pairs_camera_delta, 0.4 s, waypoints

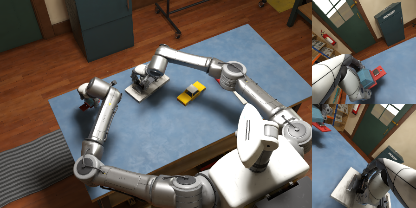R -77 -99 1852, 1 60 80, -69 -58 44, 51, tips 13 17 134, 26 84 135, 7 84 135, -11 47 60. L -303 -14 1728, 0 60 80, 70 57 -43, 46, tips 13 -18 134, 26 -81 136, 6 -81 136, -12 -46 60. Base. Camera 1477, 0 -60 -80

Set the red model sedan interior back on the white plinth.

R: position x=+1 y=+9 z=+12 rotation rx=+0.1 ry=-0.1 rz=+0.0 grip=-15 thumb thumb_x=+2 thumb_y=+19 thumb_z=-3 index index_x=-1 index_y=-9 index_z=-1 middle middle_x=-1 middle_y=-9 middle_z=-2 ring ring_x=+0 ring_y=+0 ring_z=+0 | L: position x=+0 y=+0 z=+0 grip=-15 thumb thumb_x=+4 thumb_y=-15 thumb_z=-2 index index_x=+0 index_y=+6 index_z=-1 middle middle_x=+0 middle_y=+9 middle_z=-2 | base forward=+0 left=+0 turn_left=+0.0
